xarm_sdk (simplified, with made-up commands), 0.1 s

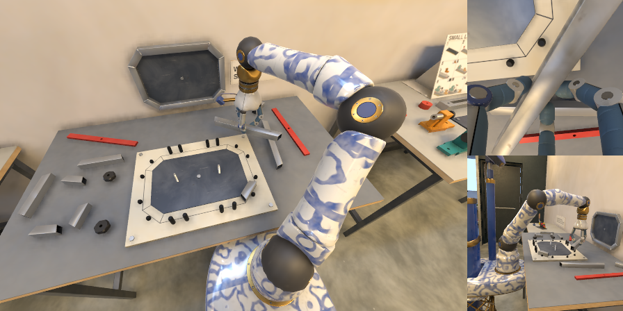R 504 -35 116, -1 -1 -100, 80 -60 -1, 26, tips 0 -25 147, 15 12 144, -15 12 144. Base. Camera 15 133 562, 62 -15 -77, -24 -97 0
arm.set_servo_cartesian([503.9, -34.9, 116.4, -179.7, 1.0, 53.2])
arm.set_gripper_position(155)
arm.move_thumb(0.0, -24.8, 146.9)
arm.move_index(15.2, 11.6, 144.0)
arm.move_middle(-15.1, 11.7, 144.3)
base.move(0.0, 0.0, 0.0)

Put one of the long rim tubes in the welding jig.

arm.set_servo_cartesian([509.5, 26.6, 117.2, -179.1, 0.6, 64.2])
arm.set_gripper_position(68)
arm.move_thumb(0.0, -14.6, 142.6)
arm.move_index(12.4, 5.8, 142.0)
arm.move_middle(-13.0, 4.9, 142.3)
base.move(0.2, -0.2, 0.0)
